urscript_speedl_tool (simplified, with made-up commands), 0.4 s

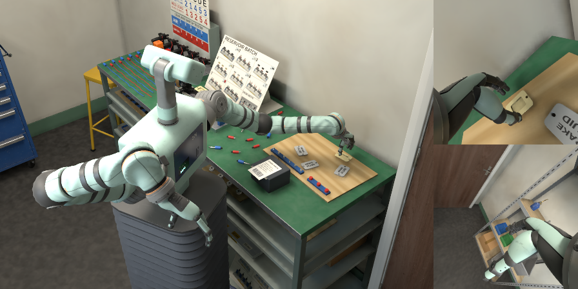R -93 780 708, 0 100 0, 89 0 -46, 81, tips 13 -10 103, 18 89 104, 3 90 105. L 490 1230 1552, 0 100 0, -74 0 -67, 49, tips 13 -8 105, 20 -70 106, 6 -71 106. Base. Camera 1284, -3 60 80, 100 4 0

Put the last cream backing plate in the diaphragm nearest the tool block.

right: speedl(in_tool([0.000, 0.000, 0.000, 0.00, 0.00, 0.00]), a=5)
right: rq_move(0)
right: set_thumb([0.000, 0.000, 0.000])
right: set_index([0.000, 0.000, 0.000])
right: set_middle([0.000, 0.000, 0.000])
left: speedl(in_tool([-0.008, -0.003, 0.061, 0.02, 0.01, -0.02]), a=5)
left: rq_move(97)
left: set_thumb([0.000, 0.000, 0.000])
left: set_index([0.000, 0.000, 0.000])
left: set_middle([0.000, 0.000, 0.000])
set_base([0.000, 0.000, 0.000])
